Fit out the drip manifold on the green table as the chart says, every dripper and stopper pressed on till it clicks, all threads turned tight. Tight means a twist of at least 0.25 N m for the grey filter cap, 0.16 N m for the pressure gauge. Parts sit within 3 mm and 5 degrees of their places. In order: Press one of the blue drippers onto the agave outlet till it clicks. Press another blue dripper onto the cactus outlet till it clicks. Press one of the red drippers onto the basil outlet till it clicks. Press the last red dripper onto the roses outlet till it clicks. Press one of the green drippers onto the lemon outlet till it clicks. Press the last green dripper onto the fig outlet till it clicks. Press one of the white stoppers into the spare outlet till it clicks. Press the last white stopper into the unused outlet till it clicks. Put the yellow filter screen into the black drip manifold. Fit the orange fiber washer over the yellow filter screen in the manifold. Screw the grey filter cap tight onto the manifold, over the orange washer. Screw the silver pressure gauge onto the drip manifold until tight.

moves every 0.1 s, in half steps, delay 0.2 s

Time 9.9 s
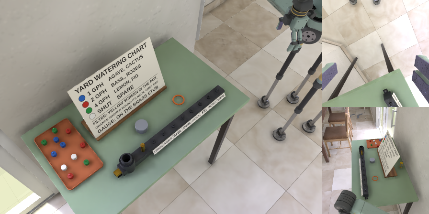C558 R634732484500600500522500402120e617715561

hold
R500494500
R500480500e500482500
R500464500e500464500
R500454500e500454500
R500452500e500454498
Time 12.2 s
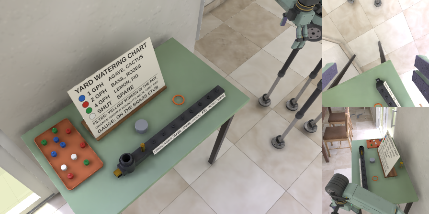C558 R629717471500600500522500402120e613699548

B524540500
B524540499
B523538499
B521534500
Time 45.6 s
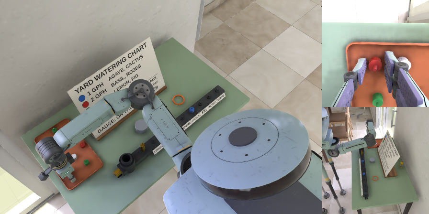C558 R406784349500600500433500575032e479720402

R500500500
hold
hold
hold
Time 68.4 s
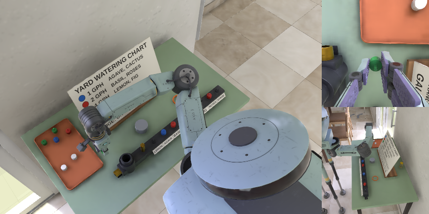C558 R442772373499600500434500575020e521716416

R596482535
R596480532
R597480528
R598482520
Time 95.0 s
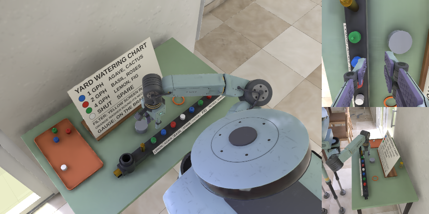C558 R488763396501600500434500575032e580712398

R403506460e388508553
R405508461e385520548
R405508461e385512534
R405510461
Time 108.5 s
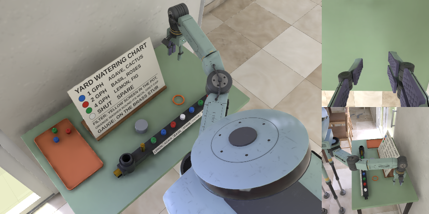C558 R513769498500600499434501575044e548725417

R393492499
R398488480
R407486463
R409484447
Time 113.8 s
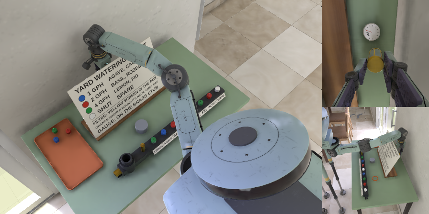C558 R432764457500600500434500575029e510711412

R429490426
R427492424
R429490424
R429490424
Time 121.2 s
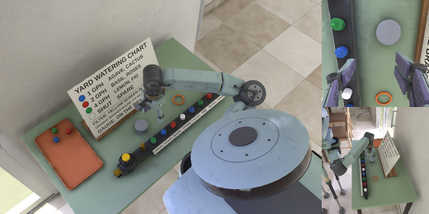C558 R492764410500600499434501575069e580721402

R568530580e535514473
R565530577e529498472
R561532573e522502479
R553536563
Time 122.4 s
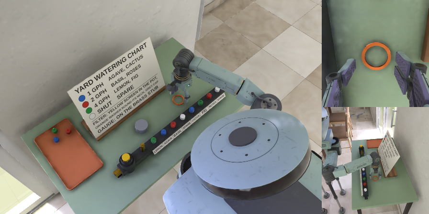C558 R520781443500600500434500575069e594729392

R490524496
R492524497
R496520499
hold
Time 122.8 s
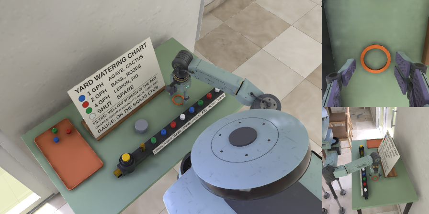C558 R519783443500600500434500575069e593730393

R500504500
hold
hold
R500498500500500500484
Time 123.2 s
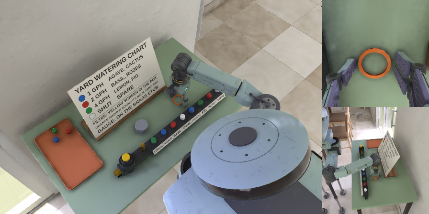C558 R518786443500600500434500575069e593732393

hold
R500500500
hold
hold
hold
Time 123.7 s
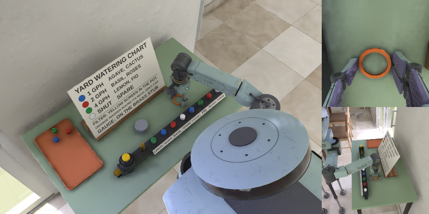C558 R518786443500600500434500575057e593732393

R500498500500500500495
R500482498
R497462493
R482454473
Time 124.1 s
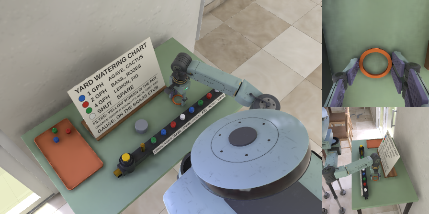C558 R518785443500600500434500575057e593732393

R464454448
R452458430
R448462421
R444464418
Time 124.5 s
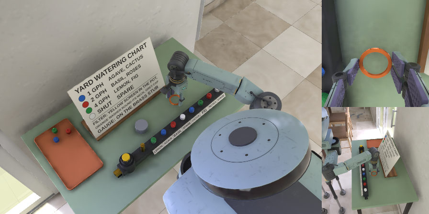C558 R513775435500600501434500575056e593726393

R444464418
R443466416
R443466414
R443470416
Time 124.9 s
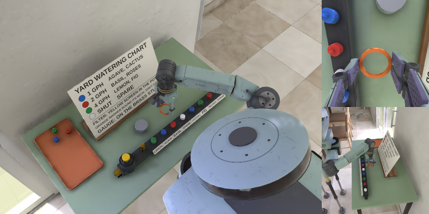C558 R501767416500600501434500575056e588719394

R443472416
R443474416e446484534
R441476414e437492541
R441478414e422498546
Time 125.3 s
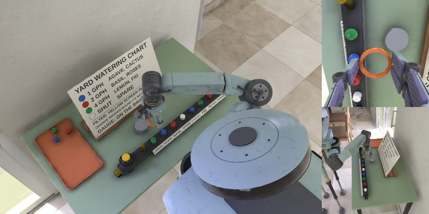C558 R489761398501600501434500575056e580710397

R441480412e415488539
R439482411e403490539
R441486414e393498538
R448494423e400500529
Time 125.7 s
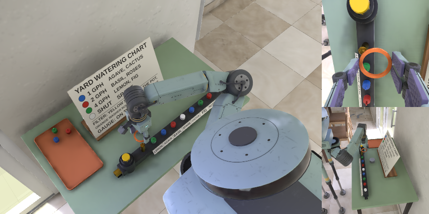C558 R476756378500600501434500575056e563708406

R454502432e407502522
R469512455e432512518
R484516475e461518514
R493512491e485514508
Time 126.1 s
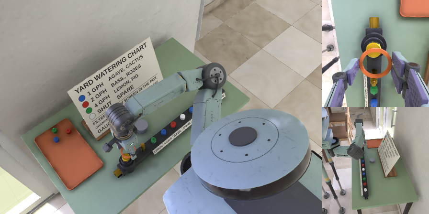C558 R465755362501600500434500575056e540707412

R496506497
hold
hold
R500500500
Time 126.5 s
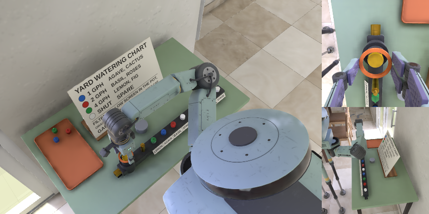C558 R464757360500600500434500575056e535710414

hold
R500502500
R500504500
R500506498
R498510498
R498514500
R500516500
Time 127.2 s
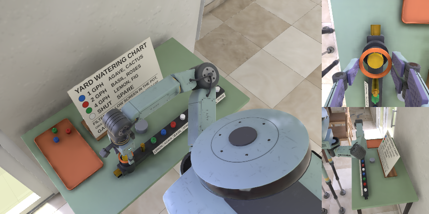C558 R464758360500600500434500575056e535710414

R500516500
R500516500
R500518500
R500518500
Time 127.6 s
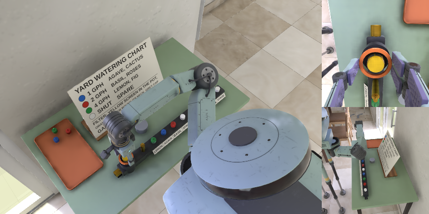C558 R463762360500600500434500575056e534711414

R500518500
R500518500
R500516500
hold
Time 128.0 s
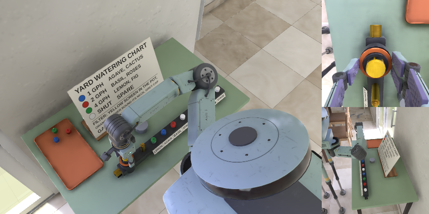C558 R463766360500600500434500575056e534712415

hold
R500504500500500500514
hold
hold
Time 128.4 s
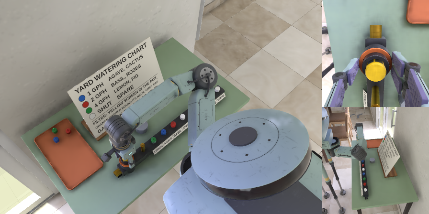C558 R463767359500600500434500575056e534713415

hold
hold
hold
R500496500
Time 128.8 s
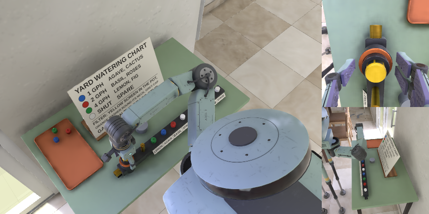C558 R463768359500600500434500575071e534713415

R500480500
R502458502500498500500
R502436511500492500500
R505426521500482500500
R511450542500458500500
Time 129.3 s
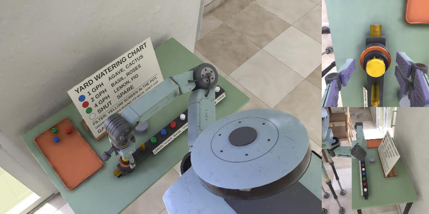C558 R464763360500600500433500574071e535712415

R519488560500436500500e532548515
R520512566500428500500e555524501
R520522566502424498500e560506491
R519524562502424498500e554510492
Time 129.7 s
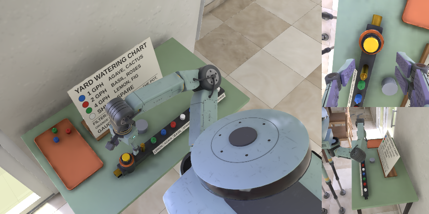C558 R466753368499600499414500551071e539716416

R519526562500422500500e552514492
R519528562500422500500e550510490
R517528559502422500500e547504487
R517530557502422500500e540512490
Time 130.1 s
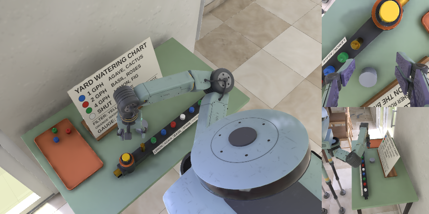C558 R470758382500600499400500495071e552719415

R517532559502424500500e535520494
R519538562500436500500e533522493
R517542557500452500500e532510489
R513540543502472500500e524508492
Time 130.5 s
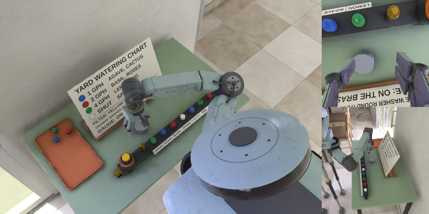C558 R474765396500600500420500440071e561722413

R507532521e512512498
R503518509e506506499
hold
R500500498
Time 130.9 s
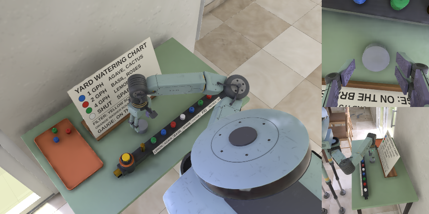C558 R477773405500600500435500424071e566725411

hold
hold
hold
R496510499
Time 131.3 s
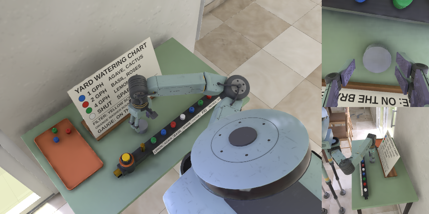C558 R477774405500600500435500424071e566725411

R492524497
R494532497
R498534500
R500528500
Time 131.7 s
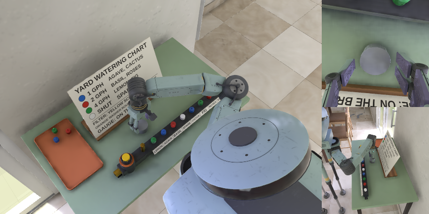C558 R476778405500600500435500424071e565726412

R500522500
R500510500
hold
hold
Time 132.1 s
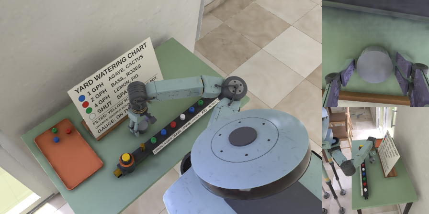C558 R476783405500600500435500424071e565729412

R500500500500500500460
R500500500500500500460
R500500500500500500460
R500500500500500500460
R500500500500500500460
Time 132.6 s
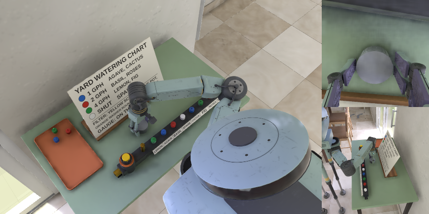C558 R476783405500600500435500424063e566730413

R500500500500500500490
R500500500500500500490
R500500500500500500490
R500490500
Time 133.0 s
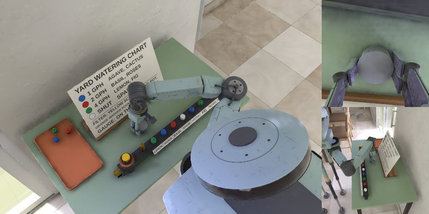C558 R476783405500600500435500424056e565730413

R500474500
R499456494500498500500
R495438481500496500500
R490432462500482500500
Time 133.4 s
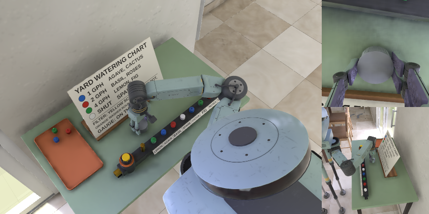C558 R476781405500600500435500424055e565728412

R483438443500458500500
R480446432498440500500
R481450430498434500500
R479454428500430500500e445486514
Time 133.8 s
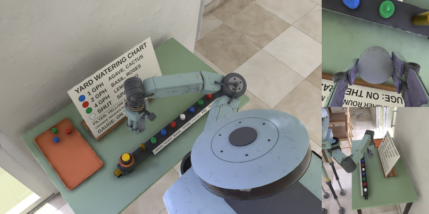C558 R474767397500600501448500414055e561722412

R479460428500430498500
R479466426498432498500
R478470424498432500500
R477480426498442500500e428490507
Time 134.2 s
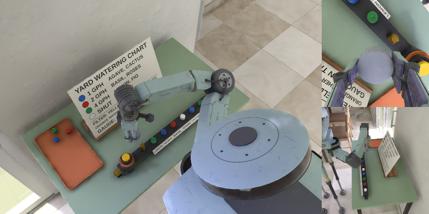C558 R469756381500600501499501400055e549719416

R479490428500460500500
R485502443500478500500
R493514468
R498516489498498502500
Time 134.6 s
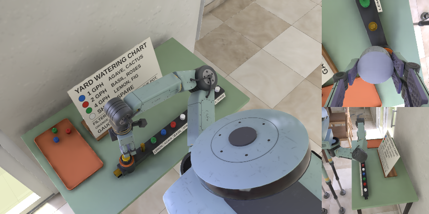C558 R465752364500600501540500408055e533717417

R499510496
R498504498
hold
hold
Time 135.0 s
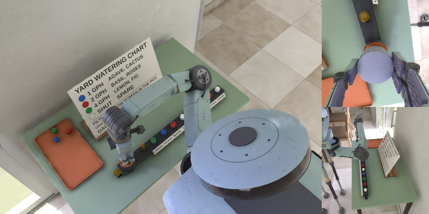C558 R464754360500600500544500410055e530717417

hold
R500504502
R500506502
R500510500
R500512500
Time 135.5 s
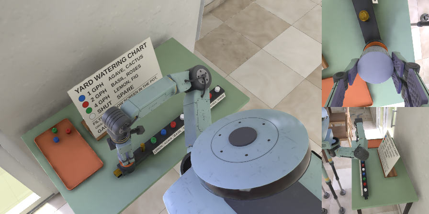C558 R463755360500600500544500410055e529718417

R500514500
R500514500
R500514500
R500514500
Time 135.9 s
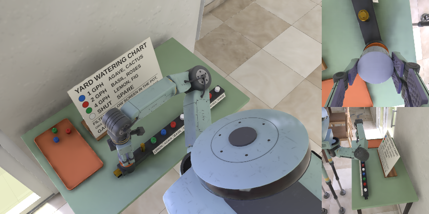C558 R463758360500600500544500410055e529719418

R500514500
R500512500500508500500
R500506502500546500500e518472491
R500504502500588500500
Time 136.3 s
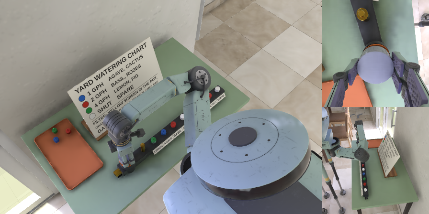C558 R463761360500600500544500410055e529721418

R500504502500606500500
R500504502500608500500e519466485
R500504500500610500500e505494497
R500504500500610500500e495512505
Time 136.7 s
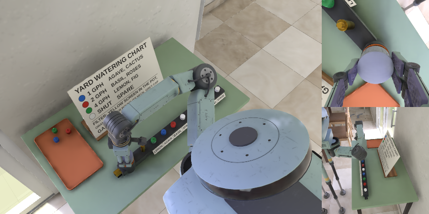C558 R463761360500600500492500400055e534712415

R500504500500608500500e495510505
R500504500500610500500e502500500
R498504500500610500500e504496499
R498504500500610500500e500502502
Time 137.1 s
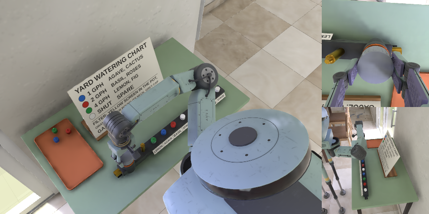C558 R464761360500600500422500438055e534711415

R498504500500608500500e499504504
R498504502500608500500e502498500
R498504502500610500500e504496499
R498504502500610500500e502500500
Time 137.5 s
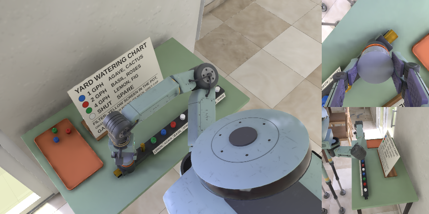C558 R464761360500600500401500515055e534711415

R498504502500610500500e500504502
R498504502500608500500e502500500
R498504502500610500500e502498498
R498504502500610500500e500502502
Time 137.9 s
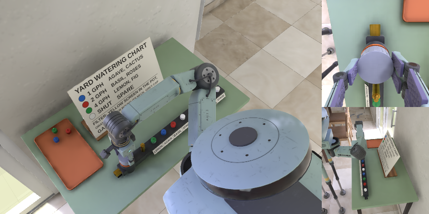C558 R464761360500600500443500582055e535711414

R498504502500610500500e500504502
R498504502500610500500e502500500
R498504502500610500500e502498498
R498504502500608500500e500504502
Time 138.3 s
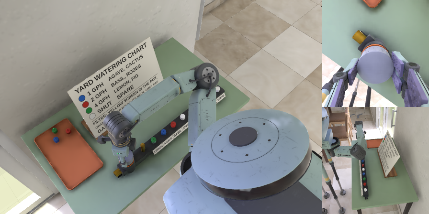C558 R464762360500600500522500597055e535710414

R498504502500608500500e495512507
R498504502500610500500e495510505
R498504502500610500500e505494497
R500504502500610500500e505492495
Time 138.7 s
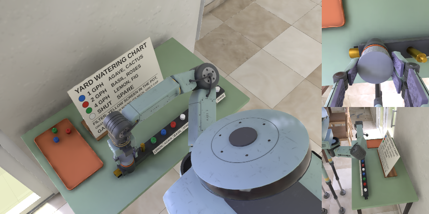C558 R464762360500600500587500550055e535711415

R500504502500608500500e512478490
R500504502500600500500
R500504502500562500500
hold
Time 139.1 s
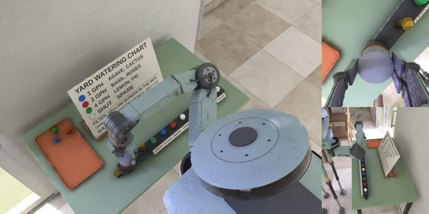C558 R464762360500600500595500470055e536708413

hold
hold
R500504502500502500512
hold
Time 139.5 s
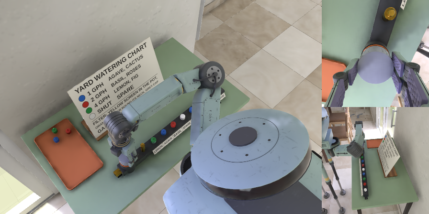C558 R463762360500600500584500446055e538703411

hold
hold
hold
hold
